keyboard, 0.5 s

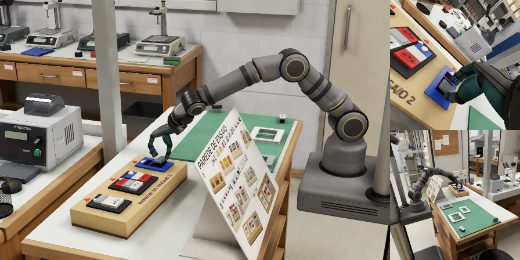R -113 694 1498, -2 100 0, -91 -2 42, 30, tips 12 18 104, 18 60 105, 3 60 105. Base. Camera 793, 0 38 93, 100 0 0

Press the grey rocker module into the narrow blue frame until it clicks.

> r3 x27 thumb 0 13 -1 index 0 -11 -1 middle 0 -11 -1
